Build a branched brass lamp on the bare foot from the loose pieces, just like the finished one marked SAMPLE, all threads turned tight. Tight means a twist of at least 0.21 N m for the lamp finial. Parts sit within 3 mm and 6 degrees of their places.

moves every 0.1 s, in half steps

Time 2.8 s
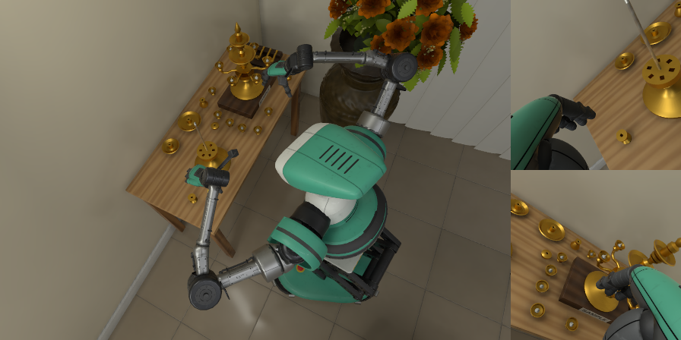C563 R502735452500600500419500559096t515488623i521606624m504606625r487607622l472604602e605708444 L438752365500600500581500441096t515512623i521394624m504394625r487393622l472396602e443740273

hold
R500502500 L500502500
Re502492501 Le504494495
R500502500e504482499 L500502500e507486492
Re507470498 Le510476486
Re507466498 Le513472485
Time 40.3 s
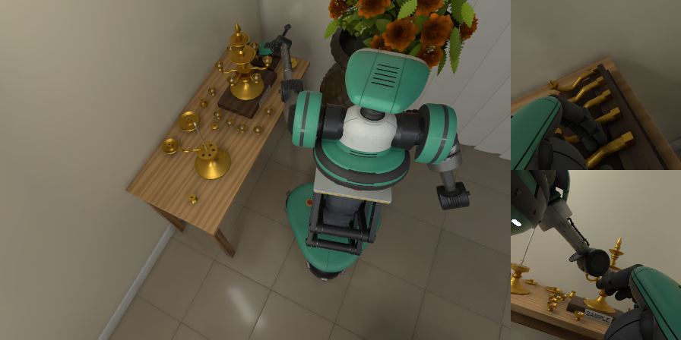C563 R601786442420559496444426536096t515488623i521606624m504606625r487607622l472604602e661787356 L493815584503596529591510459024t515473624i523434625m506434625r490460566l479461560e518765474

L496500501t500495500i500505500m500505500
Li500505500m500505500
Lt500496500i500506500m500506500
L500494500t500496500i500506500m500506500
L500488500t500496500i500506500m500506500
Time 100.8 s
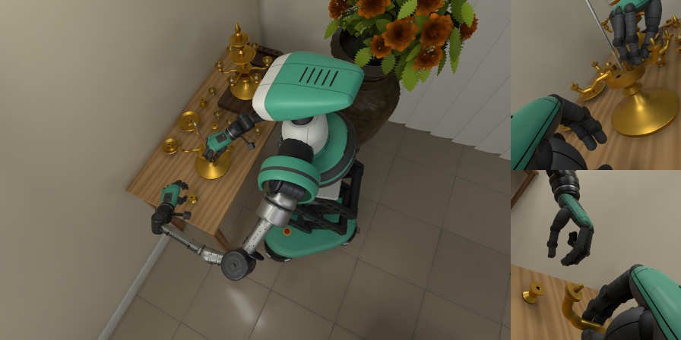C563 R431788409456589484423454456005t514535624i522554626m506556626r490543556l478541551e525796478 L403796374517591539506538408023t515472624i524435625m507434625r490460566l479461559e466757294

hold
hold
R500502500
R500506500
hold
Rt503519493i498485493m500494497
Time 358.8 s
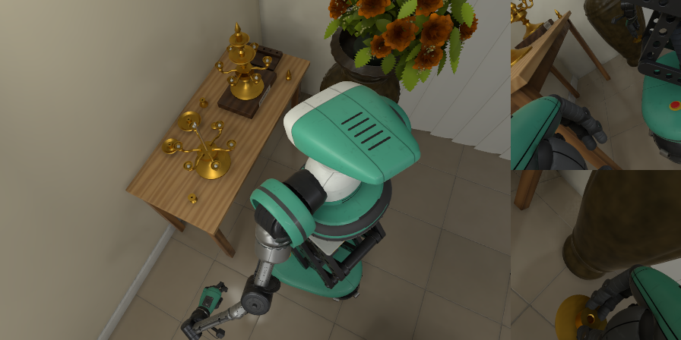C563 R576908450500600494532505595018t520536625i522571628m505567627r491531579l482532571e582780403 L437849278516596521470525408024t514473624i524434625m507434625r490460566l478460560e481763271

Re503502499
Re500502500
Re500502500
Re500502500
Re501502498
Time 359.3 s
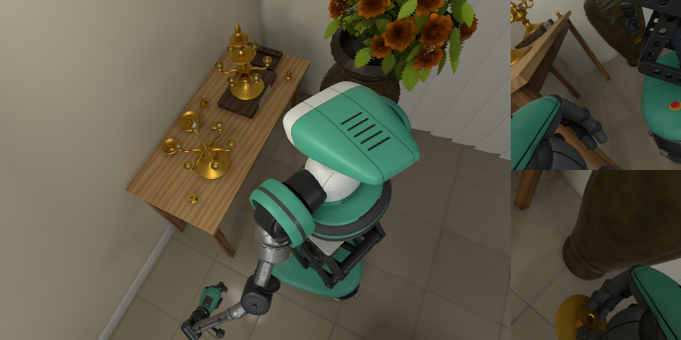C563 R576908450500600494532505595018t520536625i522571628m505567627r491531579l482532571e582780402 L437849278516596521470525408024t514473624i524434625m507434625r490460566l478460560e481764271

Re500502500
R500496500
hold
hold
R497494501
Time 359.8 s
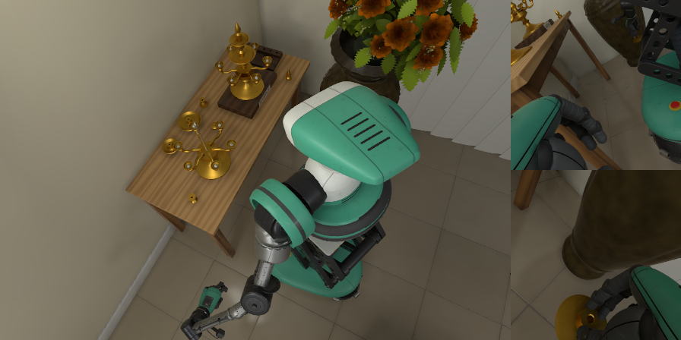C563 R576908450500600494532505595018t520536625i522571628m505567627r491531579l482532571e583780402 L437849278516596521470525408024t514473624i524434625m507434625r490460566l478460560e481763271

R497488501
R498482499
R498478499
R497474501
R497470503
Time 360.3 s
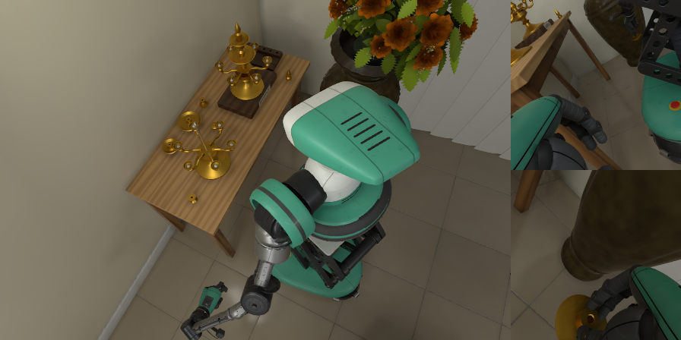C563 R575903450500600494532505595018t520536625i522571628m505567627r491531579l482532571e591780395 L437849278516596521470525408024t514473624i524434625m507434625r490460566l478460560e481763271

R495466503
R496462501
R494456500500498500500
R494452500
R489450501502498501500e539488481
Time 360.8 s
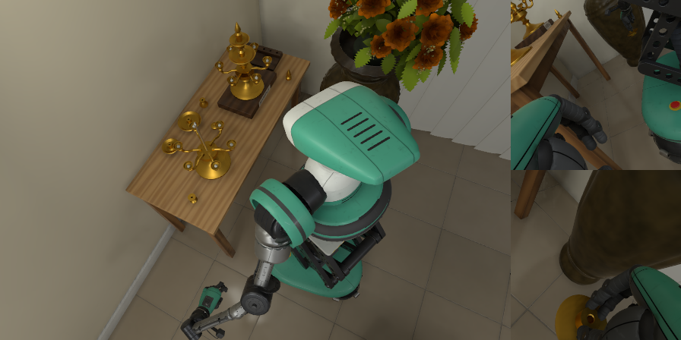C563 R573893450501600494531505595018t520536625i522571628m505567627r491531579l482532571e600779387 L437849278516596521470525408024t514473624i524434625m507434625r490460566l478460560e481763271

R489446501502496501500e541488483
R487442500
R486438498500496500500
R485434500500496500500
R483430501500494500500
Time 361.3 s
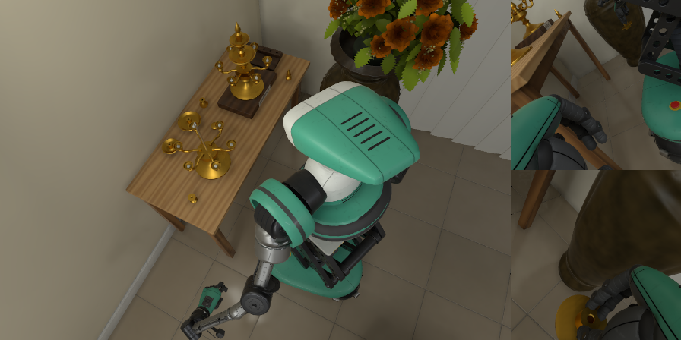C563 R570878450501600495527505596018t520536625i522571628m505567627r491531579l482532571e610775382 L437849278516596521470525408024t514473624i524434625m507434625r490460566l478460560e481763271

R481428500500492500500
R479424500502492501500e533484494
R477424499502492501500
R475424499500492500500
R475426501500492500500
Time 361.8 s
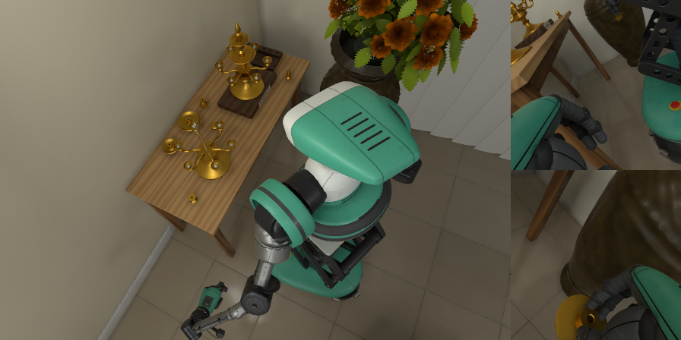C563 R564859450501600496521504598018t520536625i522571628m505567627r491531579l482532571e618771380 L437849278516596521470525408024t514473624i524434625m507434625r490460566l478460560e481763271

R473426500502490501500
R471426499502490501500e522488505
R471426497500490500500
R469426499500488500500
R467428498501488503500
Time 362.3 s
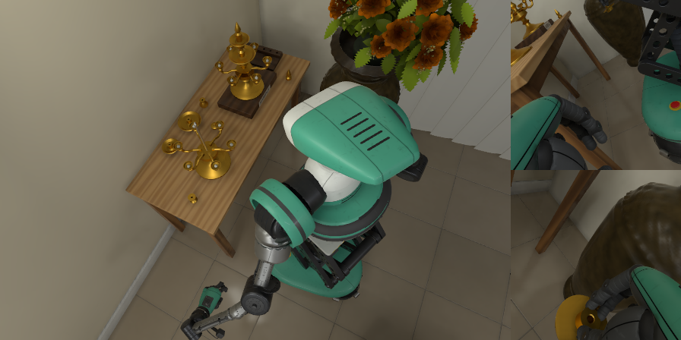C563 R557841449501600497511503599018t520536625i522571628m505567627r491531579l482532571e622768380 L437849278516596521470525408024t514473624i524434625m507434625r490460566l478460560e481764271

R466428500501488503500
R465430498502488501500
R463430499502486501500e502500520
R461430498502486501500e501502523
R460430500502484501500
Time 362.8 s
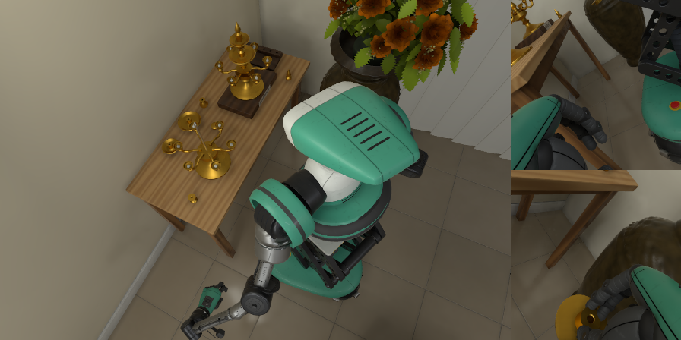C563 R547824448501600499500501600018t520536625i522571628m505567627r491531579l482532571e623768383 L437849278516596521470525408024t514473624i524434625m507434625r490460566l478460560e481764271

R456432499500484500500
R454434498500484500500
R452436500501484503500
R452438500501484503500
R448438499501482503500
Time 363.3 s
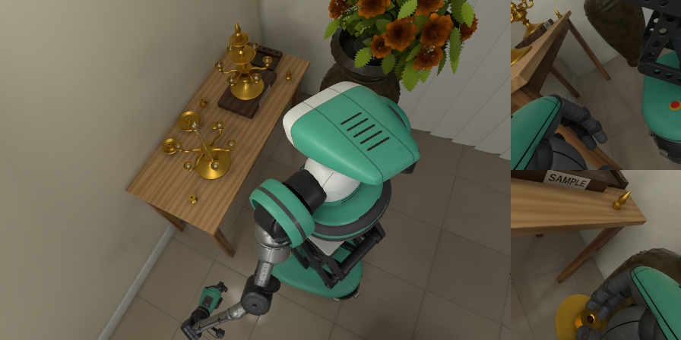C563 R536809448500600500486500599018t520536625i522571628m505567627r491531579l482532571e619771390 L437849278516596521470525408024t514473624i524434625m507434625r490460566l478460560e481764271

R446440500501482503500
R443444501501480503500e462516543
R439448500501480503500e457516545
R437452501502480501500
R435456501501480503500
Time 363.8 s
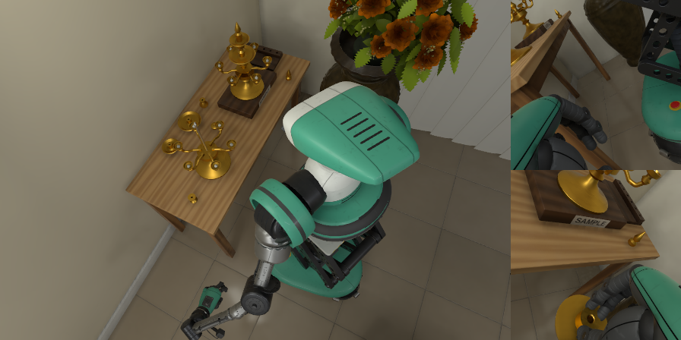C563 R521796448499600501469499595018t520536625i522571628m505567627r491531579l482532571e608775399 L437849278516596521470525408024t514473624i524434625m507434625r490460566l478460560e481764271

R432460502503478503500
R428466503501478503500
R425474504501478503500
R425480506501480503500
R425488506503480503500
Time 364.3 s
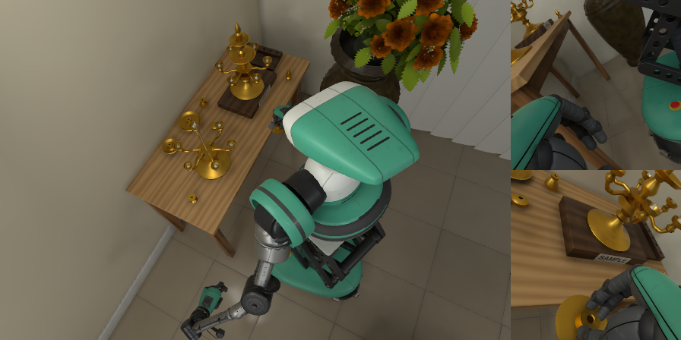C563 R503790449498600502453497588018t520536625i522571628m505567627r491531579l482532571e593778408 L437849278516596521470525408024t514473624i524434625m507434625r490460566l478460560e481764271

R425496506501480504500
R426504509501482504500
R428510509501484503500
R434514511501486503500
R441520509501488503500
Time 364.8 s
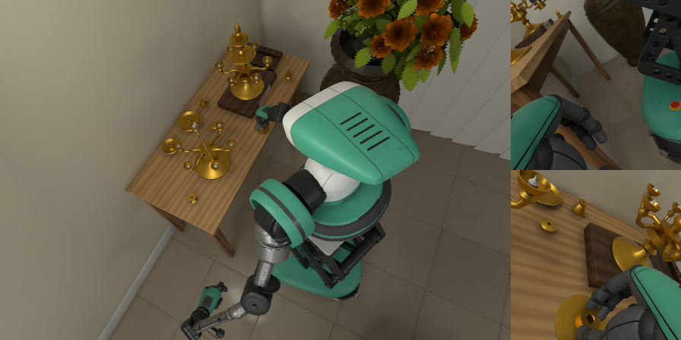C563 R485792451496600502440496580018t520536625i522571628m505567627r491531579l482532571e579777413 L437849278516596521470525408024t514473624i524434625m507434625r490460566l478460560e481764271

R445522510501490504500
R450526507501492503500e477490520
R455526509501494503500e481488521
R464526510501496503500
R466524508499496502500
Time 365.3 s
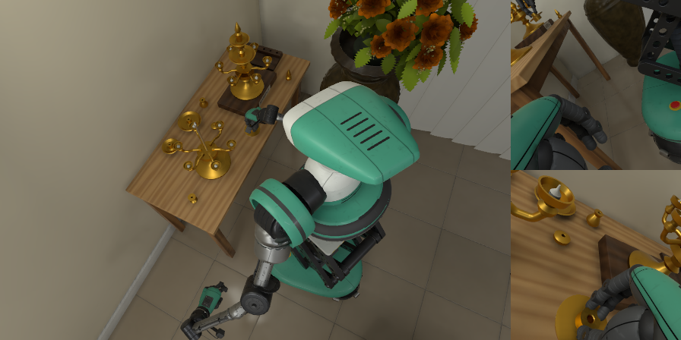C563 R473799454495600502436495576018t520536625i522571628m505567627r491531579l482532571e572775417 L437849278516596521470525408024t514473624i524434625m507434625r490460566l478460560e481763271

R470522508e485492514
R472520508501498503500e490488526
R479520508e494490521
R482516505
R486512504
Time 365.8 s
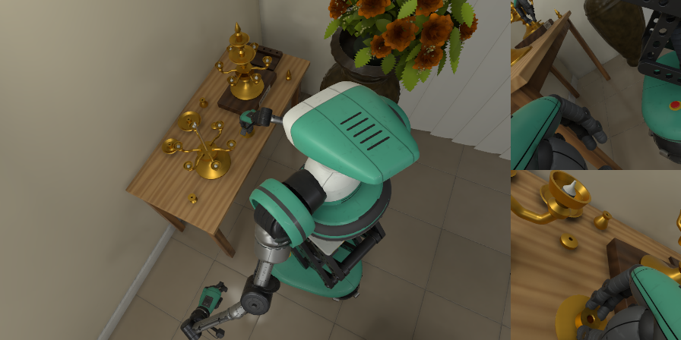C563 R467805456494600503435494575018t520536625i522571628m505567627r491531579l482532571e569773420 L437849278516596521470525408024t514473624i524434625m507434625r490460566l478460560e481763271

R488510505
R493506502
hold
R500496500
hold
hold
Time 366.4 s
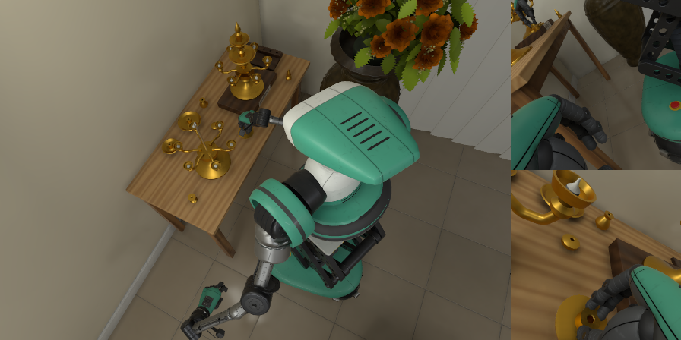C563 R465807456494600503435494575018t520536625i522571628m505567627r491531579l482532571e567773420 L437849278516596521470525408024t514473624i524434625m507434625r490460566l478460560e481763271

R500504500
R500512500
R501518498
R501520498
R500520500
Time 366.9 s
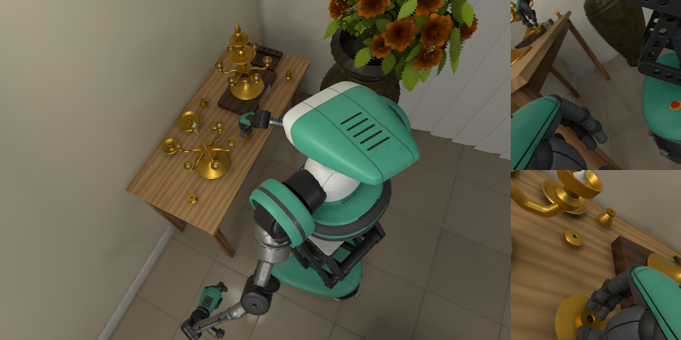C563 R465810456494600503435494576018t520536625i522571628m505567627r491531579l482532571e568773419 L437849278516596521470525408024t514473624i524434625m507434625r490460566l478460560e481763271

R502518501
R500514500
R501514498
R500510500e502498507
R500508500e505496512
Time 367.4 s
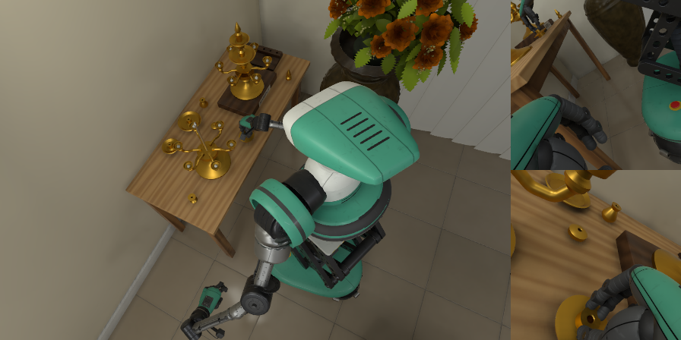C563 R465815456494600502435494575018t520536625i522571628m505567627r491531579l482532571e568774419 L437849278516596521470525408024t514473624i524434625m507434625r490460566l478460560e481764271

hold
hold
hold
hold
hold
R501496498
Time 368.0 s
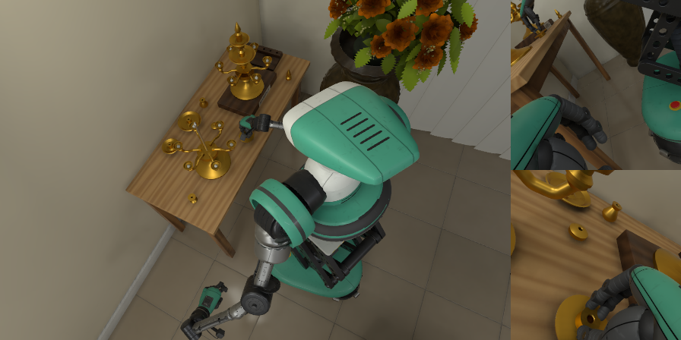C563 R465816456494600503435494576018t520536625i522571628m505567627r491531579l482532571e568773420 L437849278516596521470525408024t514473624i524434625m507434625r490460566l478460560e481764271

hold
hold
hold
Rt495487499i500509500m500508500
Rt494489499i500507500m500506499
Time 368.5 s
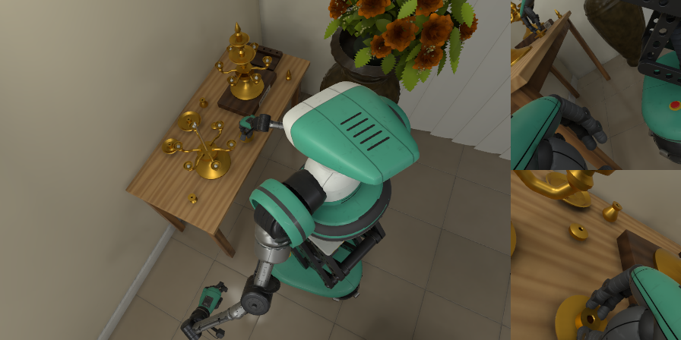C563 R465815456494600503435494576024t518533624i522574628m505569627r491531579l482532571e568773420 L437849278516596521470525408024t514473624i524434625m507434625r490460566l478460560e481764271

Rt493489498i499506499m500506499
R503502499t496485499i499506499m500507499
Rt500493500i500506499m500508499
Rt502497501i500504499m499508499
Rt502502501i500502499
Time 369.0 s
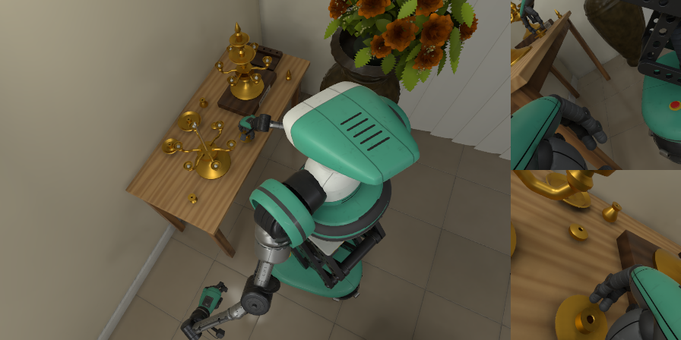C563 R465815456494600503435494575047t514519624i522583627m505580625r491531579l482532571e568773420 L437849278516596521470525408024t514473624i524434625m507434625r490460566l478460560e481764271

Rm499502500
Ri499500499
Ri499499499
R500500500
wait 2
R501484503497498503500
R503470505494498506500
R506464508489500509500
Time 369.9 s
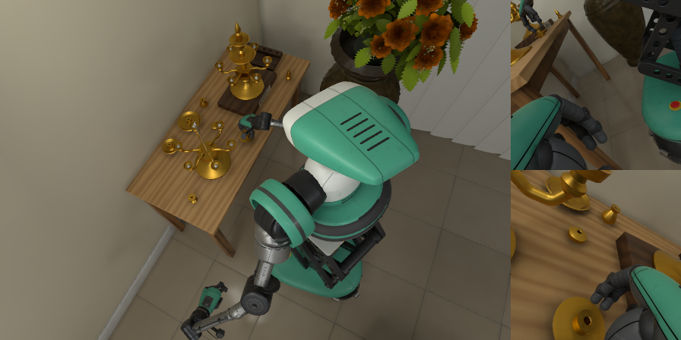C563 R465813456492600501434494575046t515521624i521582626m504582625r491531579l482532571e569773421 L437849278516596521470525408024t514473624i524434625m507434625r490460566l478460560e481764271

R509468511483500514500
R510472516478498518500
R511476518476498522500
R511480518474498523500
R511486518474498523500
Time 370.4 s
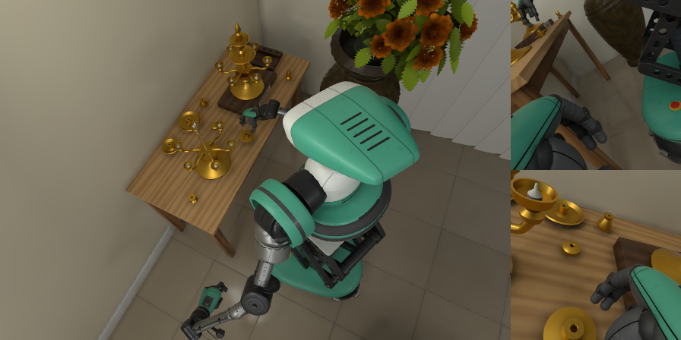C563 R467806459477596483434498575046t515521624i521582626m504582625r491531579l482532571e575773423 L437849278516596521470525408024t514473624i524434625m507434625r490460566l478460560e481764271

R509488518476498522500
R508492515479498521500
R507498511483498516500
R508500509486500512500
R503500505
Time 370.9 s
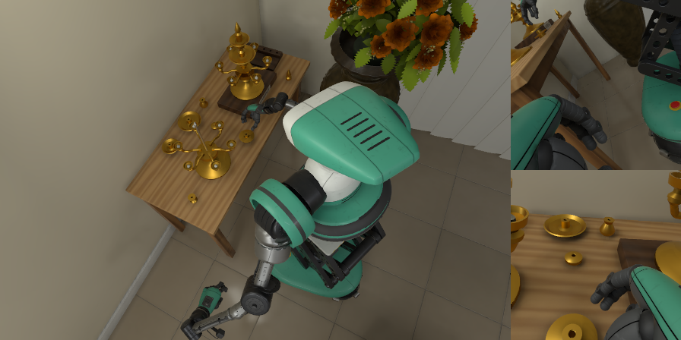C563 R469804462463587466433500574046t515521624i521582626m504582625r491531579l482532571e579772424 L437849278516596521470525408024t514473624i524434625m507434625r490460566l478460560e481764271

R501498503497500503500
hold
hold
R500500500
hold
hold
R499500502
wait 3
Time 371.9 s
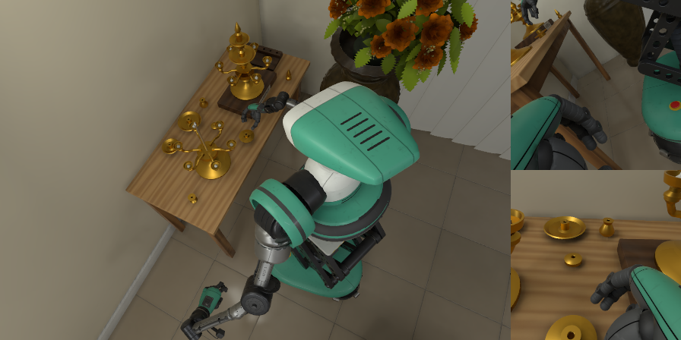C563 R469804462462586465433500574046t515521624i521582626m504582625r491531579l482532571e580772424 L437849278516596521470525408024t514473624i524434625m507434625r490460566l478460560e481764271

Rt500488500i496502500m501466473r499508489l498505490
Rt500483500i495508500m502461453
Rt500479500i495513500
Rt500483500i498513500m501492477
Rt500484499i499515498m501498493r500501499l500501499
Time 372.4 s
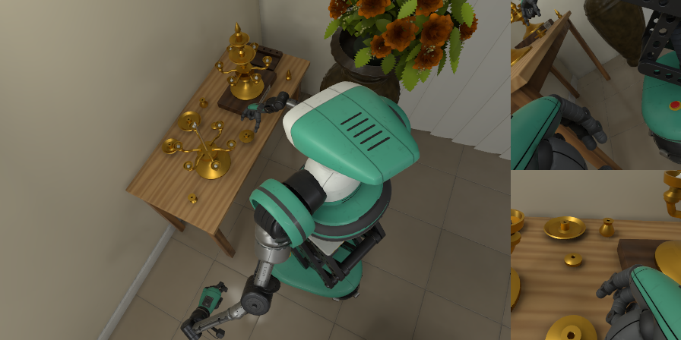C563 R469804462462586465433500574057t515498625i515596626m506543579r490539568l479537561e580772424 L437849278516596521470525408024t514473624i524434625m507434625r490460566l478460560e481764271

Ri500511498m500500495
Rt500492498r500501499
Rm500501497l500501499
Rr500501499
Rt500499500
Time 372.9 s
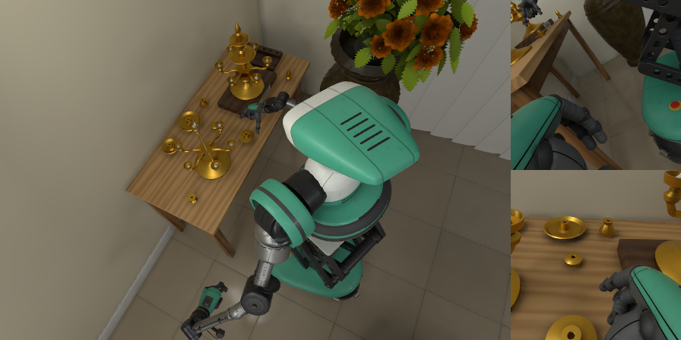C563 R469804462462586465433500574072t515488623i515605624m506544574r490540566l479539560e580772424 L437849278516596521470525408024t514473624i524434625m507434625r490460566l478460560e481764271

hold
hold
hold
Rt500503501i500492502
Rt500509502i500487502
Rt500511501i500485501
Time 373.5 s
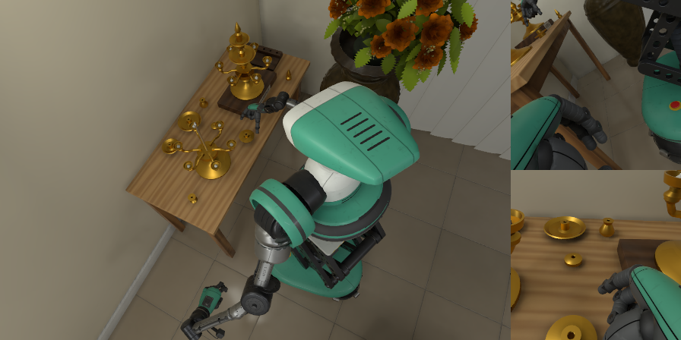C563 R469804462462586465433500574065t515490624i515598626m506544574r490540566l479539560e580772424 L437849278516596521470525408024t514473624i524434625m507434625r490460566l478460560e481764271

Rt500511501i500489500
Rt500510500i500490500
Rt500510500i500489500
Rt500511500i500496500
Rt500510500i500496500
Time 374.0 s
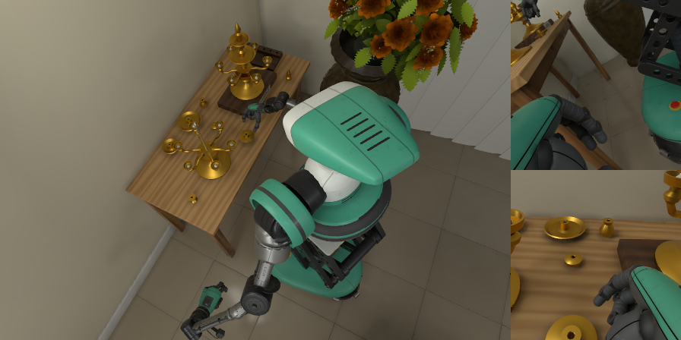C563 R469804462462586465433500574039t515508625i515581626m506544574r490540566l479539560e580772424 L437849278516596521470525408024t514473624i524434625m507434625r490460566l478460560e481764271

Rt500502500i500496500
Rt501511499i501484498m500500498r500500498l500501498
Rt500502500i500499500m500500501r499500500l500501500
Rt500501500i500501500m500500501r500500501
R499504497t500498500i499508501m500500501r500500501l500500501
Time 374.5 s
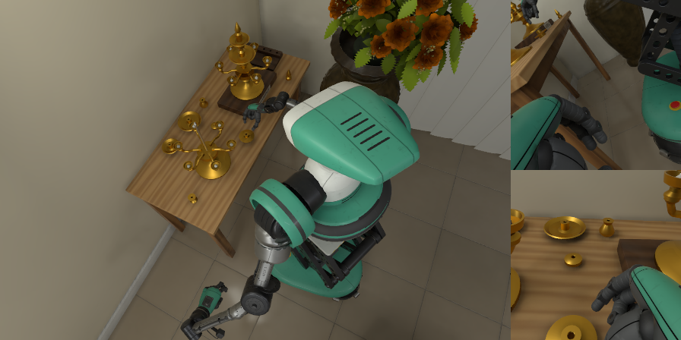C563 R469804462462586465433500574029t515516625i516575625m506544574r490540566l478540559e580772424 L437849278516596521470525408024t514473624i524434625m507434625r490460566l478460560e481764271

R494522492
R487540488
R482550484
R482548484
R484542485
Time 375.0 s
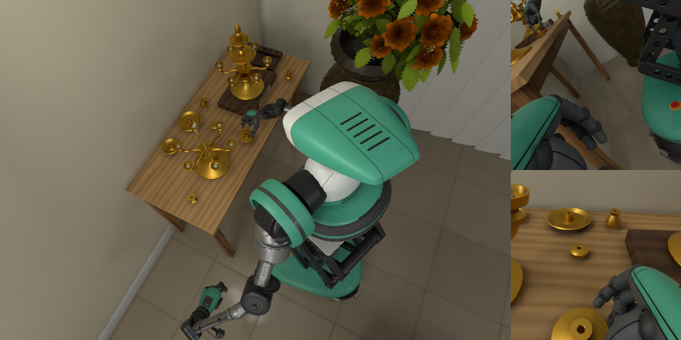C563 R466812460462586465433500574031t515515624i515579626m506544574r490540566l478540560e577774421 L437849278516596521470525408024t514473624i524434625m507434625r490460566l478460560e481764271

R489530488
R494516494502502501500
hold
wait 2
Rt500502500i500498500
Rt500507500i500493500
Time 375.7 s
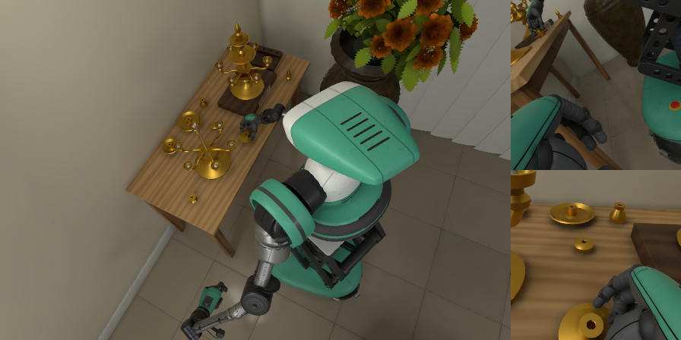C563 R464817458461586466433500575031t515515624i515579626m506544574r490540566l478540560e576774420 L437849278516596521470525408024t514473624i524434625m507434625r490460566l478460560e481764271

Rt500513500i500487500
Rt500512500i500487500
Rt500509500i500493499
Rt499499500i500497499
Rt500507498i501490497m500500499r500500499l501500499
Rt501515495i503482495m500500497r500500497l501500497
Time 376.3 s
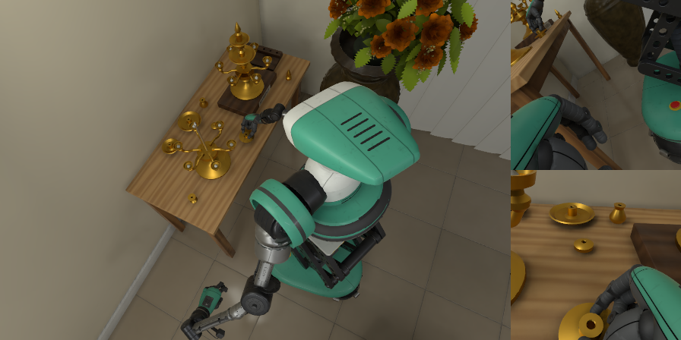C563 R464817458461586466433500575014t516526625i515565625m506544574r490540566l478539560e576774420 L437849278516596521470525408024t514473624i524434625m507434625r490460566l478460560e481764271

Ri502484496
Rt500509498i501491498m500500497r500500497
R502500501m500500497r500500497l501500498
R502494501m500500497l501500498
R502486501m500500497r500500497l500500498
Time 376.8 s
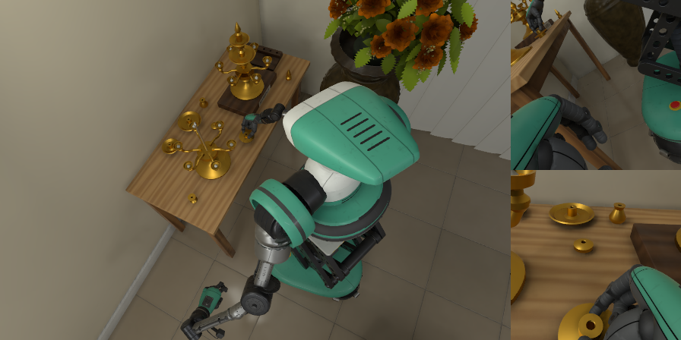C563 R464817458462586466433500575012t516526624i515564625m506544569r490540561l479540556e576774420 L437849278516596521470525408024t514473624i524434625m507434625r490460566l478460560e481764271

R499476502t500508498i501492498m500500497r500500497l500500498
R499470502t501509498m500500497l500500498
R500468500t502511497i501490497m500500497r500501497l500501498
R500466500t503512497i502488496m500500497l500501498
R500474500t503514497i502487496l500501498
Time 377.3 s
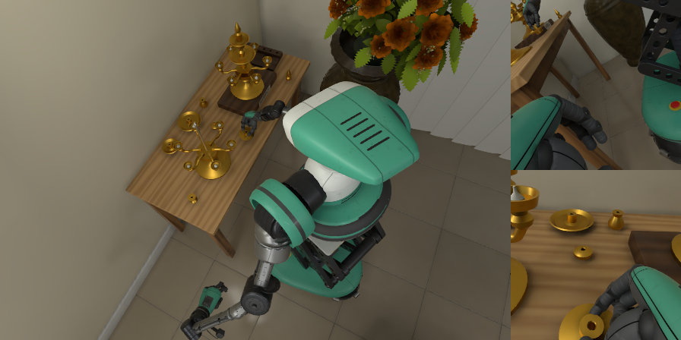C563 R464811458462586466433500575012t514527624i515564625m507544565r490540557l479540553e576774420 L437849278516596521470525408024t514473624i524434625m507434625r490460566l478460560e481764271

Rt503515496i502485495m500501498r499501499
R502496501t503518495i503483494l500501499
Rt503517495r500502499
R500496500t503519495i503481494
Ri503482494
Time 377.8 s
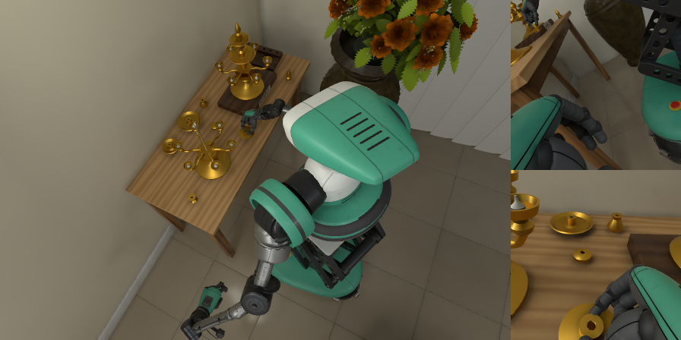C563 R464810458461586466433500575012t515527624i515563625m507545563r490542556l478542551e576774421 L437849278516596521470525408024t514473624i524434625m507434625r490460566l478460560e481764271

hold
Rt503517495r499501500
R501496498t503515496i502484495
Rt503513497i502486496
Rt503512497i502487496
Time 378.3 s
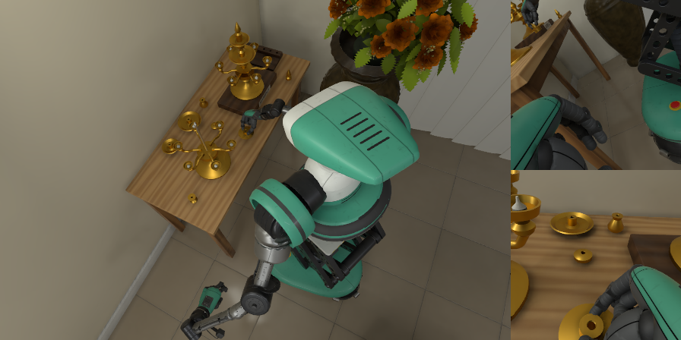C563 R464809458461586466433500575012t515527624i515564625m507545563r490543556l478542551e576774421 L437849278516596521470525408024t514473624i524434625m507434625r490460566l478460560e481764271

Rt503511497i502488496
Rt502510498i501489497
R500494500t502509498i501490497
R500484500t502511497i502489497
R500472500
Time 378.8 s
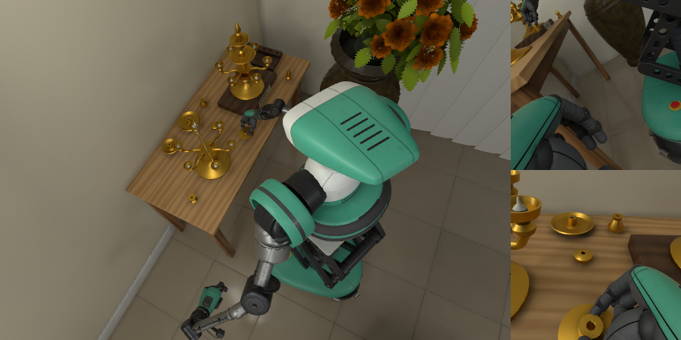C563 R464809458462586466433500575013t516526624i515564625m507545563r490543556l478542551e576774421 L437849278516596521470525408024t514473624i524434625m507434625r490460566l478460560e481764271

R501462503
R500454500t502512497e502492515
R500446500t502513497i502487496
R500438500t502514497i502486496
R498432499498498499500
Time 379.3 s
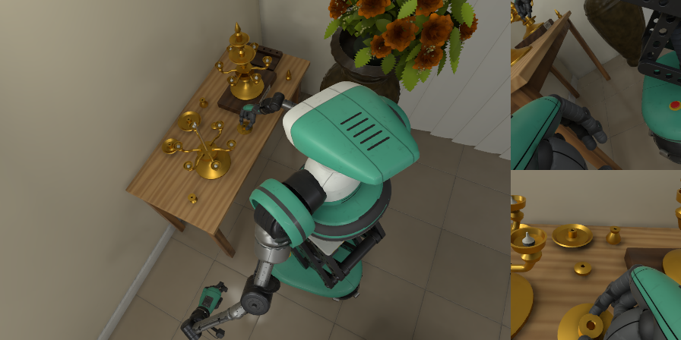C563 R464797458461586466434500575012t516527624i516564625m507545563r490543556l478542551e576772424 L437849278516596521470525408024t514473624i524434625m507434625r490460566l478460560e481764271

R496424499
R497416497500498500500t502512497i502487496
R495408496500498500500t502510497i501489496
R493404496500496500500t502509498i501490497
R489400495500496500500t502508498i501491498
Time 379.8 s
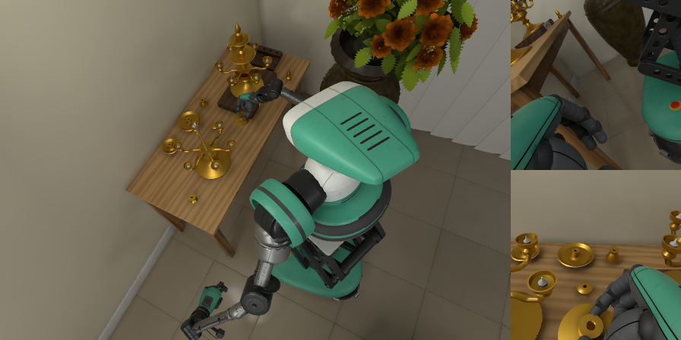C563 R463777457462586465432500573013t516527624i515564625m507545563r490543556l478542551e572769429 L437849278516596521470525408024t514473624i524434625m507434625r490460566l478460560e481764271

R486400491500496500500t502511497i501489497
R483400488500494500500t502513496i502487496
R481404486500494500500t502513497
R478404485500494500500t502512497
R470406480500492500500t502514497i502486496
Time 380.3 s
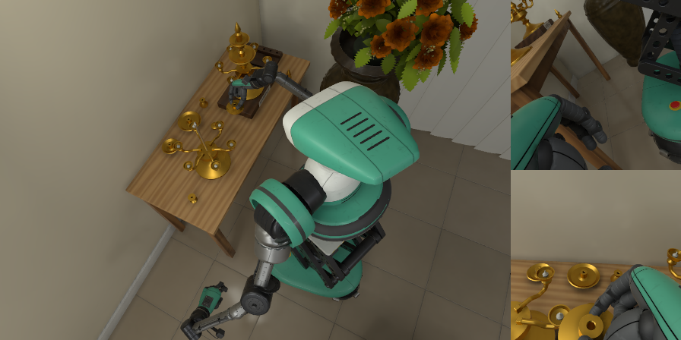C563 R459755454463586464430500571012t516527624i515564625m507545563r490543556l478542551e560761435 L437849278516596521470525408024t514473624i524434625m507434625r490460566l478460560e481764271

R463410476500492500500
R458416472500492500500t502515496e451440531
R453424469500492500500t502513497e463430539
R451436468500492500500t502511497i502487496e471426539
R450450466500492500500t502510498i502489497e472432529
